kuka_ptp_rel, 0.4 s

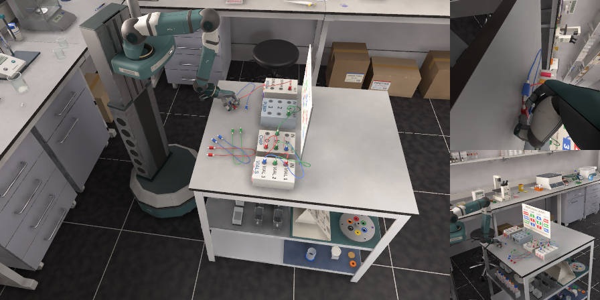R joints -22 76 122 -77 -62, 483 149 2, 70 -29 -65, 38 92 0, 4, tips 17 32 106, 18 58 107, 7 44 70. Torso joints 822. Base. Camera 1009 -1028 1173, -30 58 -76, 91 41 -5

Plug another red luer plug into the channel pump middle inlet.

PTP_REL {A1 -0.31, A2 -0.06, A3 0.31, A4 -0.26, A5 0.15}
GRIP(6.8)
SET_thumb({thumb_x -0.1, thumb_y 0.7, thumb_z -0.9})
